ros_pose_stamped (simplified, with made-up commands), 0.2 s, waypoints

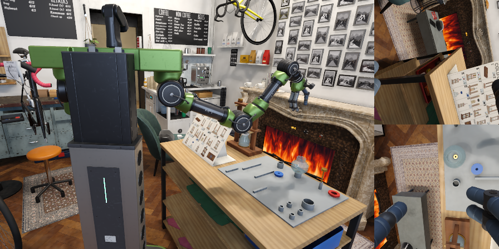R 261 -894 419, 8 -28 -96, -52 81 -28, 69, tips 0 -44 145, 12 42 147, -12 42 146. L 610 195 184, 57 -72 -40, -10 -54 84, 126, tips 0 75 145, 12 -74 147, -12 -74 147. Base. Camera -875 -337 657, 95 3 -31, 4 -100 2
right_pose: {position: {x: 0.2611, y: -0.8944, z: 0.4186}, orientation: {x: 0.272, y: -0.951, z: 0.145, w: 0.001}}
right_gripper: {position: 0.0688}
right_thumb: {thumb_x: 0.0000, thumb_y: -0.0436, thumb_z: 0.1450}
right_index: {index_x: 0.0115, index_y: 0.0423, index_z: 0.1466}
right_middle: {middle_x: -0.0115, middle_y: 0.0423, middle_z: 0.1465}
left_pose: {position: {x: 0.6098, y: 0.1953, z: 0.1836}, orientation: {x: 0.829, y: 0.103, z: 0.283, w: 0.470}}
left_gripper: {position: 0.1261}
left_thumb: {thumb_x: 0.0000, thumb_y: 0.0751, thumb_z: 0.1454}
left_index: {index_x: 0.0115, index_y: -0.0741, index_z: 0.1465}
left_middle: {middle_x: -0.0115, middle_y: -0.0741, middle_z: 0.1465}
base: {forward: 0.0000, left: 0.0000, turn_left: 0.000}

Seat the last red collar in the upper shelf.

right_pose: {position: {x: 0.2610, y: -0.8949, z: 0.4182}, orientation: {x: 0.272, y: -0.951, z: 0.145, w: 0.002}}
right_gripper: {position: 0.0692}
right_thumb: {thumb_x: 0.0000, thumb_y: -0.0439, thumb_z: 0.1450}
right_index: {index_x: 0.0115, index_y: 0.0432, index_z: 0.1466}
right_middle: {middle_x: -0.0115, middle_y: 0.0432, middle_z: 0.1465}
left_pose: {position: {x: 0.6098, y: 0.1950, z: 0.1837}, orientation: {x: 0.829, y: 0.102, z: 0.284, w: 0.470}}
base: {forward: -0.0517, left: -0.0328, turn_left: 0.003}
